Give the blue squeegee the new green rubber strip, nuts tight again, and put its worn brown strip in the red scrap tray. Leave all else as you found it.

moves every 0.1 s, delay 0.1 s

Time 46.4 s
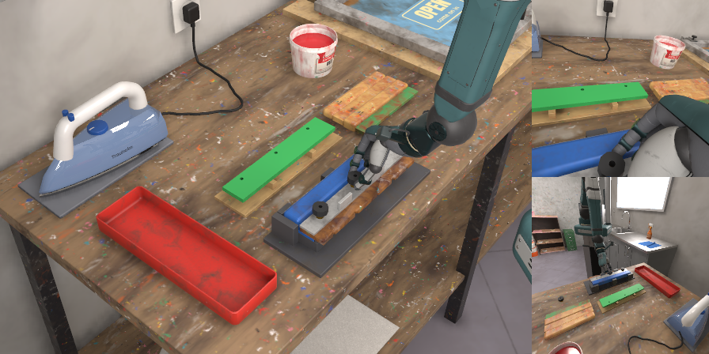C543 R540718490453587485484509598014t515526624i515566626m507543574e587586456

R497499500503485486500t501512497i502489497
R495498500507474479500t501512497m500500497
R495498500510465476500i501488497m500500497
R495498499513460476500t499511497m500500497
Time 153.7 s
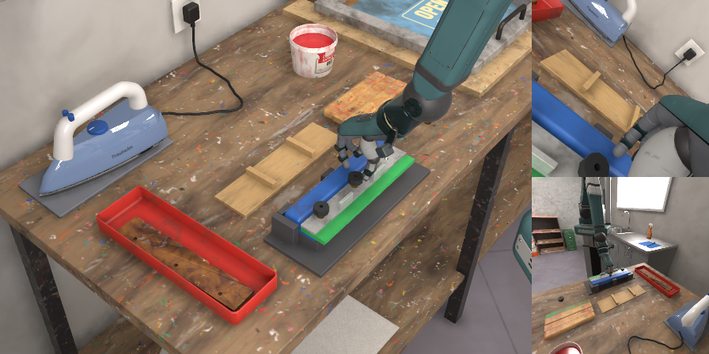C543 R539719495500600500428500570018t513522624i515568625m506543574e586584454

R484499482500495500500t508503500
R497500479t509506500
R518500476t507508500
R525499490500502500500t501503500
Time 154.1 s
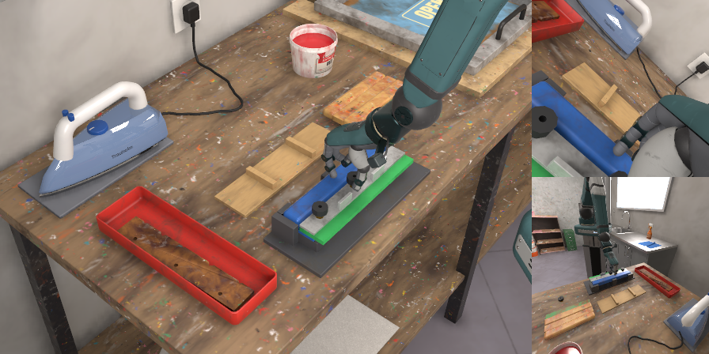C543 R535719487500600500424500565020t516522624i515570625m506544574e584584451

R518499510500504500500t498500500
R516501518500506500500
R520501519500506500500i498495499
R506500523i498491499
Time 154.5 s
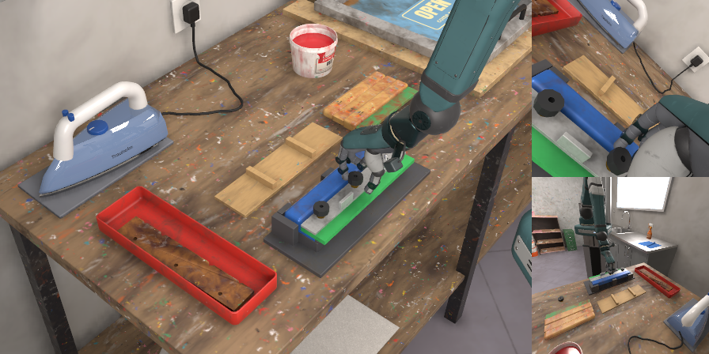C543 R543719488500600500428500569021t516524624i515578626m506544574e588582453

R483500525i500490499
R475500511500498500500i500497500
R483500491500496500500i501500500
R485499482500495500500
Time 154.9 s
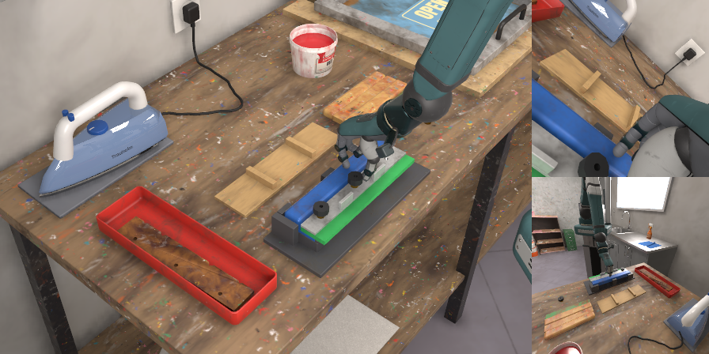C543 R539719495500600500428500570018t513522624i515568625m506543574e587584454

R483499482500495500500t507503500i500501500
R498500480t508506500
R519500476t506509499
R525500490500502500500t502503500
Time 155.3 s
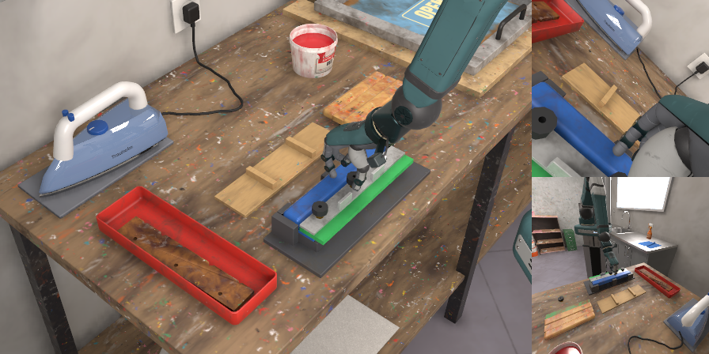C543 R536719486500600500424500565019t516523625i515570625m506543574e585583450

R517499509500504500500t499500500
R516501518500506500500
R521501518500506500500t498499500
R514500516i499491499
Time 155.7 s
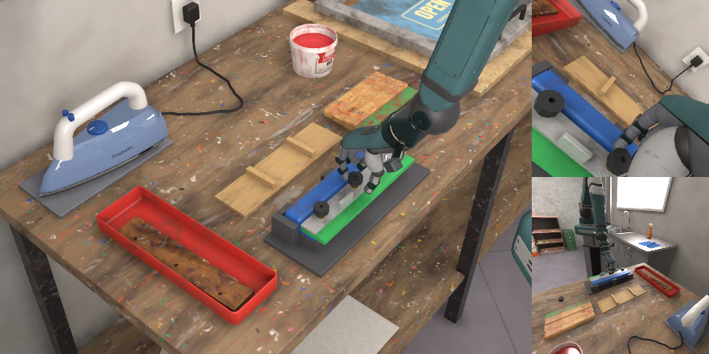C543 R541718487500600500427500568021t516524624i516577626m506543574e587582452

R497500515i499490499
R490500511i500497499
Ri500501500
hold
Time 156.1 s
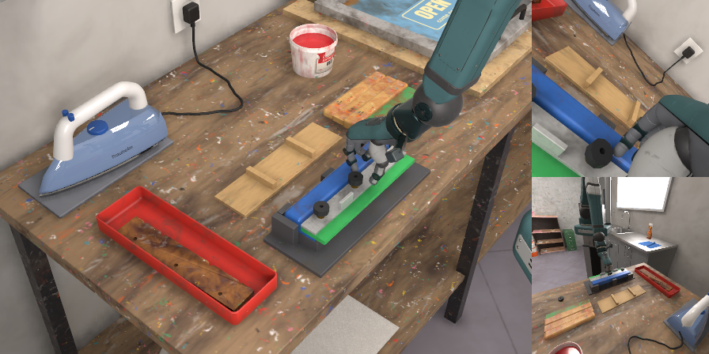C543 R543719493500600500429500571017t515524624i515568625m506543574e588583454

R501499500
hold
hold
R500500500
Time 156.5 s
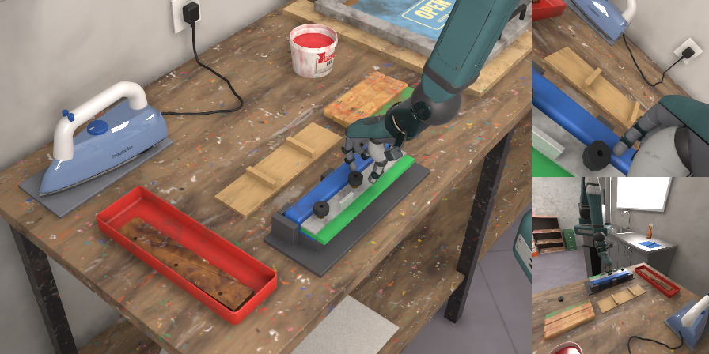C543 R543718493500600500429500571018t515524624i515570625m506543574e588583454

R499500500
hold
hold
hold
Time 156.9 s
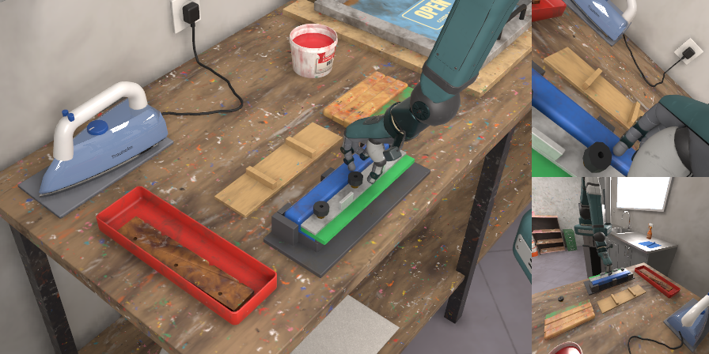C543 R542718493500600500429500571018t515524624i515570625m506543574e588583454

R501500500
R497500504
R490500510
R486500506500499500500
R488500491500497500500
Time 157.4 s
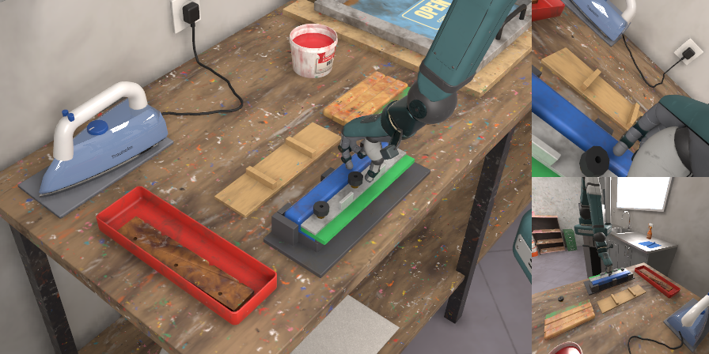C543 R541718495500600500429500571018t515524624i515570625m506543574e587584454

R487499482500495500500
R482500483500495500500t505501500
R489500482500496500500t509504500
R510500476t509509500
